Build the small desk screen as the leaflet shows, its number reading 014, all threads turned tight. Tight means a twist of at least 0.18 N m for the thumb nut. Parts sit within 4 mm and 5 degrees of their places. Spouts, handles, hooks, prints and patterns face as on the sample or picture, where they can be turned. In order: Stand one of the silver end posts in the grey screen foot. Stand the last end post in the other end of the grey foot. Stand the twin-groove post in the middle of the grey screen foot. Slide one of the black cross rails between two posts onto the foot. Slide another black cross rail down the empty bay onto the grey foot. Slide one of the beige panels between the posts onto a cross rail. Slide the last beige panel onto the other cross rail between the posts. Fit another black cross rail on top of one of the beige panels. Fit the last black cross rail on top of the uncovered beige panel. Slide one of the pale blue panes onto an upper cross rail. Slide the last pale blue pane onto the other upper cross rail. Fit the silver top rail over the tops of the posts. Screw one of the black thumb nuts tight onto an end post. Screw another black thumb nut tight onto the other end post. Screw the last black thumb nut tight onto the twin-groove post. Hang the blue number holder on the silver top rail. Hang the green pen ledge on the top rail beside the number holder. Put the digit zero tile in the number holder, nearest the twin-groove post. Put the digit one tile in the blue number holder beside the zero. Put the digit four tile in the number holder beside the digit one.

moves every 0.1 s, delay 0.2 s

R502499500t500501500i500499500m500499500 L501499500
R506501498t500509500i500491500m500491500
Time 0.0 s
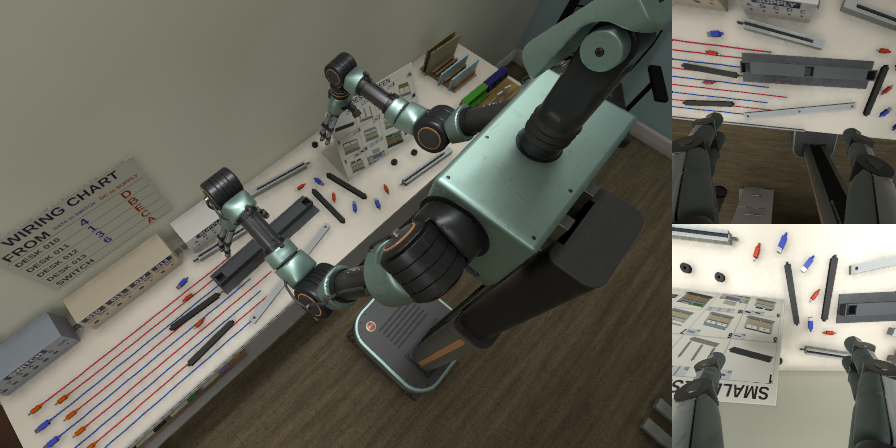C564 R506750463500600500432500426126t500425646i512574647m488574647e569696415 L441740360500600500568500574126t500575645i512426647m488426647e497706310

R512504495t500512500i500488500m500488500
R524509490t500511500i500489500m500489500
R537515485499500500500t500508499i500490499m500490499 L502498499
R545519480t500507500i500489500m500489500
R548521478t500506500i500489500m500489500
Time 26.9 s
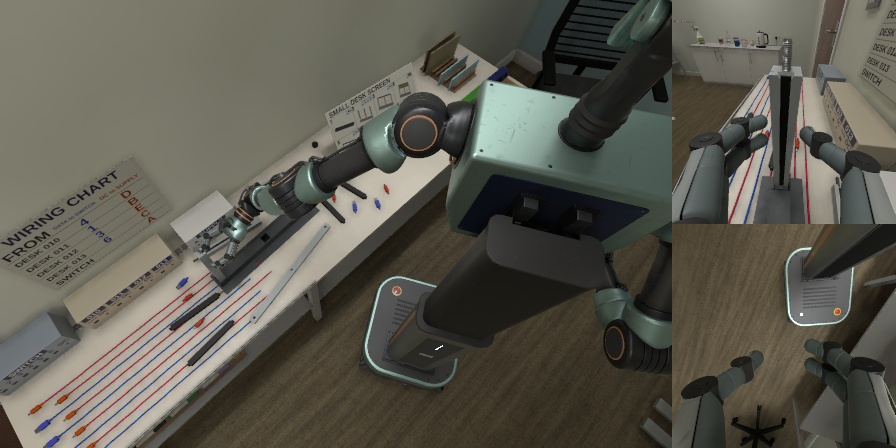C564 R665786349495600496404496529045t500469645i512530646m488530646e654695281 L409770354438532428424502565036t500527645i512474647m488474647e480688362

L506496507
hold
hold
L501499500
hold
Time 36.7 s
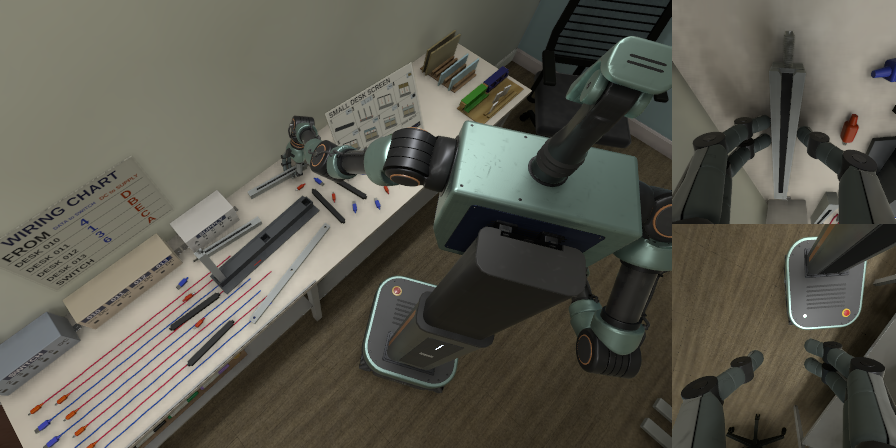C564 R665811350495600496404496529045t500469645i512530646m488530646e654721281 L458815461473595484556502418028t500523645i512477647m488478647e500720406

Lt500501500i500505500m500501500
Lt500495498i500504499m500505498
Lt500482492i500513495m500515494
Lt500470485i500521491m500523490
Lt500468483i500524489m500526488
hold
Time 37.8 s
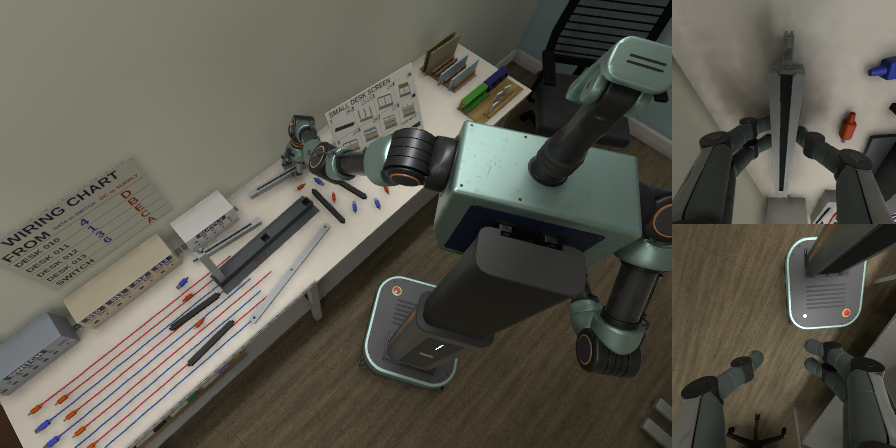C564 R665811350495600496404496529045t500469645i512530646m488530646e654721281 L458813461473595484556502417018t500518644i512483646m488483646e499720405

L509448499500499500500
L513443499
L515444499
L515447499
L514453499
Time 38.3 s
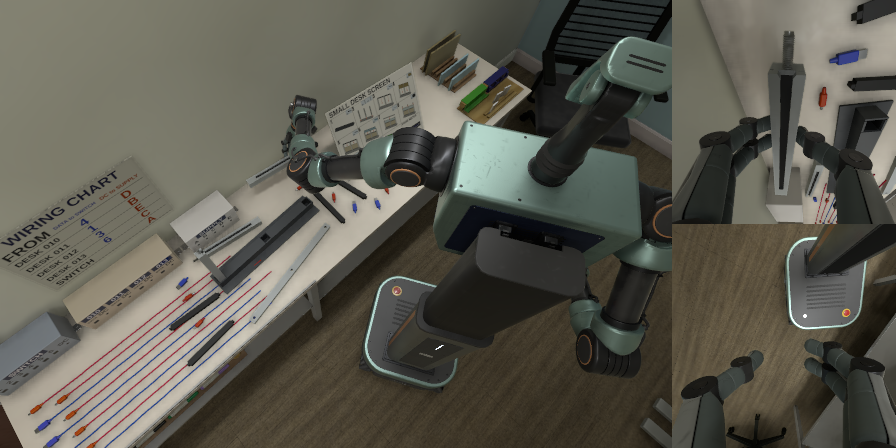C564 R665811350495600496404496529045t500469645i512530646m488530646e654721281 L461789461473595485557503418018t500518644i512483646m488483646e486714394

L510466499
L505481500
L502492500
hold
L501498499
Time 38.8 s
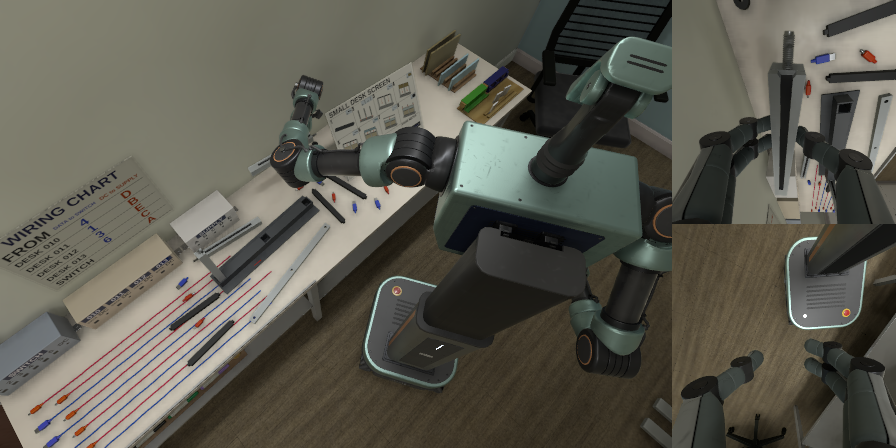C564 R665811350495600496404496529045t500469645i512530646m488530646e654721281 L466772461473595484557502418018t500518644i512483646m488483646e476703392

hold
hold
B496505503
B488512508
R499499499 B478521515
B470529521
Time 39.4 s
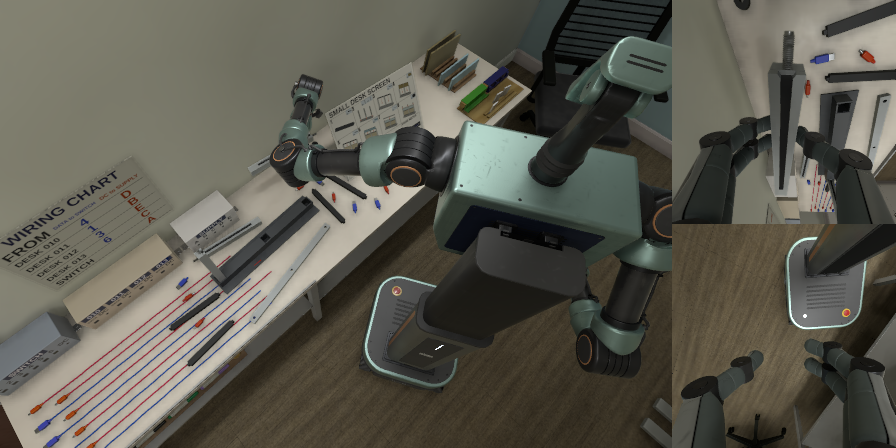C564 R665812350495600496404496528045t500469645i512530646m488530646e653721281 L466772461473595484557502418018t500518644i512483646m488483646e475702392

B462537526
B457542529
B453545532
B453545532
B452546533
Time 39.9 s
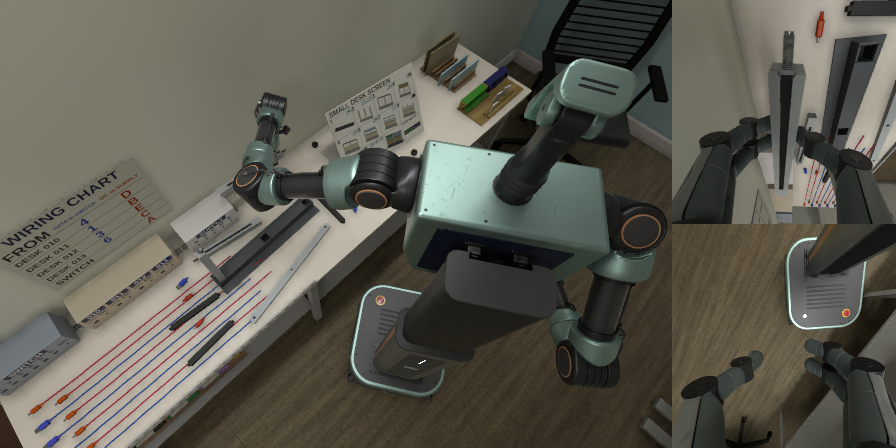C564 R644811343495600496402496521045t500469645i512530646m488530646e638721273 L437772438475595482564502423018t500518644i512483646m488483646e451702370

B454544532
B458540529
B463536526
B471529521
B478521516
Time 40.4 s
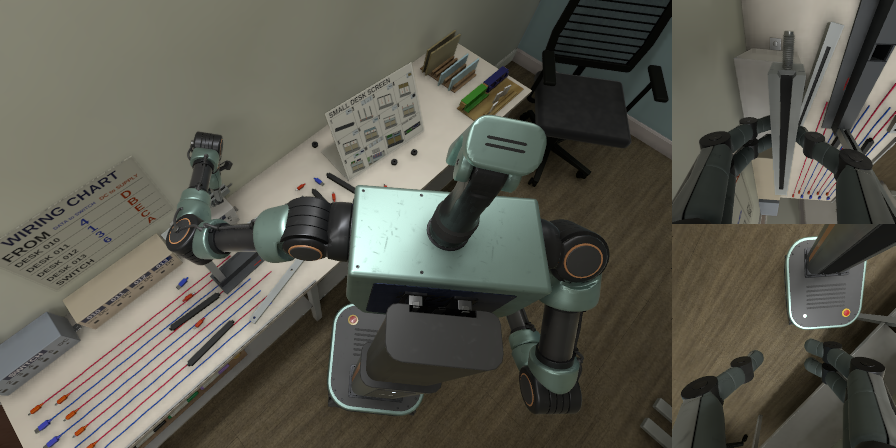C564 R613811331496600495400496509045t500469645i512530646m488530646e616721261 L397772400477595479572502431018t500518644i512483646m488483646e420702335

B487512509
hold
hold
L502499502499500501500
hold
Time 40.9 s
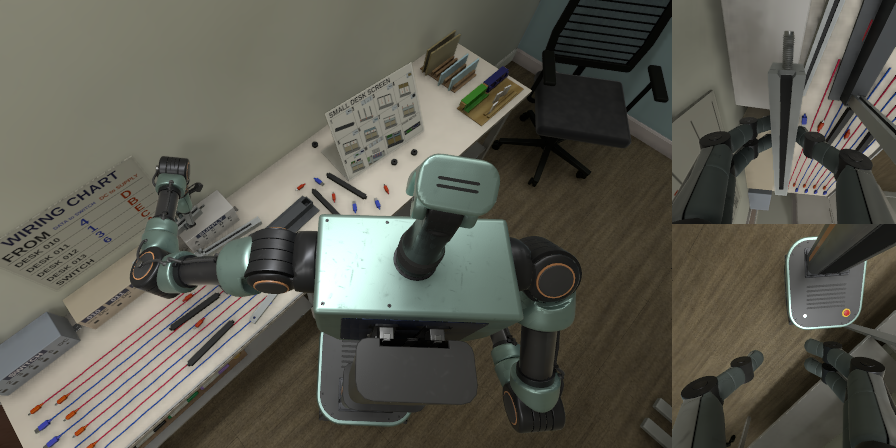C564 R601811324496600495400496504045t500469645i512530646m488530646e608721255 L381772383479595478576502435018t500518644i512483646m488483646e408702319

hold
L499499498
hold
hold
hold
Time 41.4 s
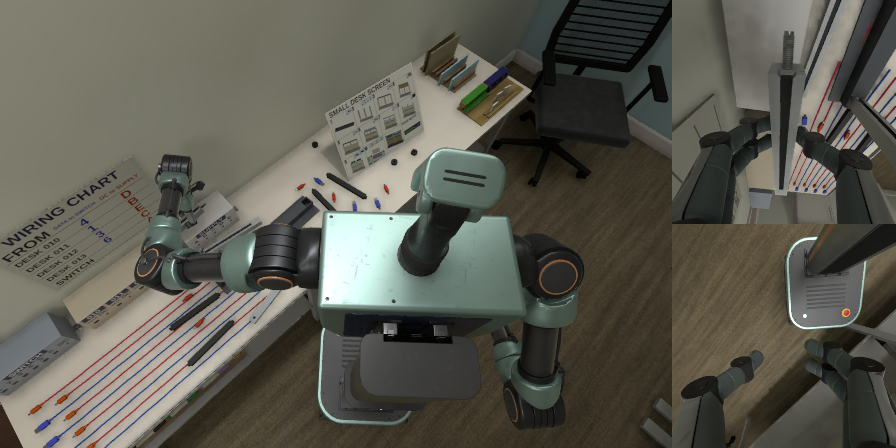C564 R602811325496600495400496504045t500469645i512530646m488530646e608721255 L382772384478595478575502434018t500518644i512483646m488483646e409703320

L506498501502500499500
L513498503504500496500
L523496506508500492500
L534495509512501489500
L541494513514501487500
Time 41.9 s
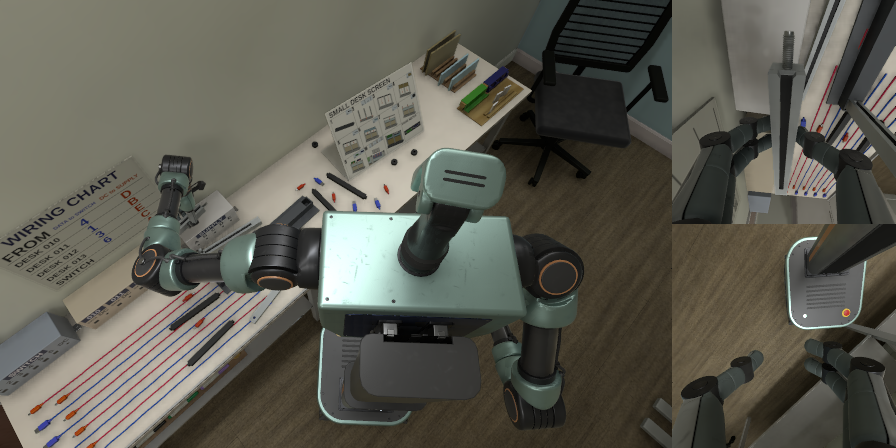C564 R602811325496600495400496504045t500469645i512530646m488530646e608721255 L384772385480596480576502435018t500518644i512483646m488483646e408701319

L544494517515500486500
L544495522515500486500
L544497525515500486500
L545497527515500486500
L544495526515501486500
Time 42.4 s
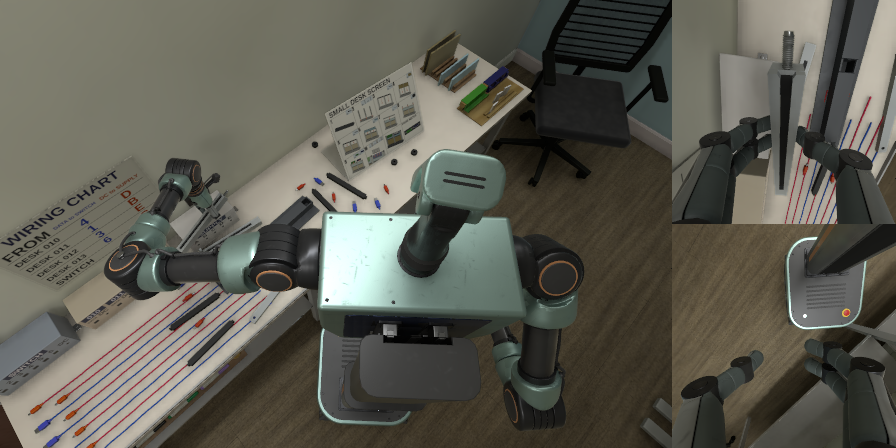C564 R602811325496600495400496504045t500469645i512530646m488530646e608721255 L404770393501600505575502434018t500518644i512483646m488483646e402689315

L543492526515501486500
L542490525515500486500
L542488524515500486500
L542487524515501486500
L540485523515501487500
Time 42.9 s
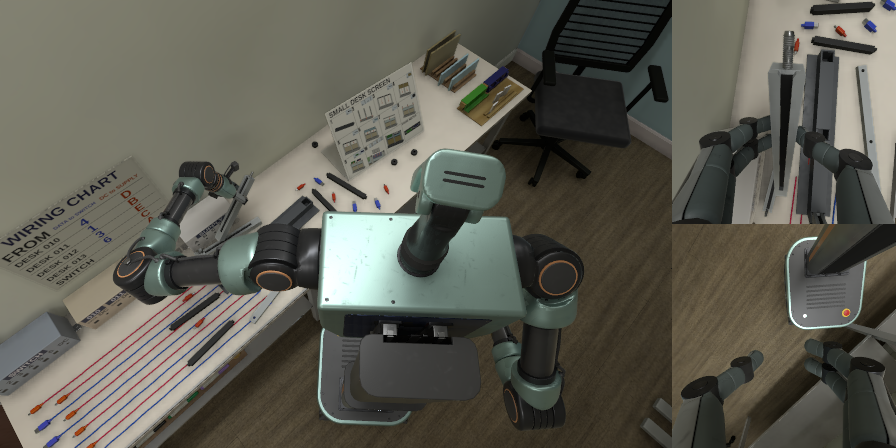C564 R602811325496600495400496504045t500469645i512530646m488530646e608721255 L427767408526592531575501434018t500518644i512483646m488483646e404695313

L540483522515500487500
L538483519515500487500
L538483517515501486500
L539486511515501486500
L540490505515500486500
